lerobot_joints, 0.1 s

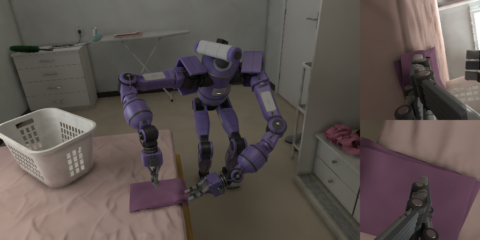R joints 104 101 -84 100 89 -53 18, 632 -429 549, 17 0 -98, 17 -99 3, 0. L joints 93 29 -82 66 23 19 -58, 643 -266 458, 21 -96 -20, 4 -20 98, 0. Torso joints 129. Camera 1687 -349 1375, -90 5 -43, 9 99 -7
{"right_j1.pos": 103.5, "right_j2.pos": 100.5, "right_j3.pos": -84.1, "right_j4.pos": 100.3, "right_j5.pos": 89.2, "right_j6.pos": -53.1, "right_j7.pos": 17.9, "right_grip.pos": 0, "left_j1.pos": 92.9, "left_j2.pos": 28.9, "left_j3.pos": -81.9, "left_j4.pos": 66.2, "left_j5.pos": 23.2, "left_j6.pos": 18.7, "left_j7.pos": -58.0, "left_grip.pos": 0, "t1.pos": 129.2}

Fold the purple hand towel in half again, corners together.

{"right_j1.pos": 103.5, "right_j2.pos": 100.6, "right_j3.pos": -84.1, "right_j4.pos": 100.3, "right_j5.pos": 89.2, "right_j6.pos": -53.1, "right_j7.pos": 17.9, "right_grip.pos": 0, "left_j1.pos": 94.6, "left_j2.pos": 28.2, "left_j3.pos": -83.7, "left_j4.pos": 63.9, "left_j5.pos": 23.1, "left_j6.pos": 20.7, "left_j7.pos": -56.3, "left_grip.pos": 0, "t1.pos": 129.2}
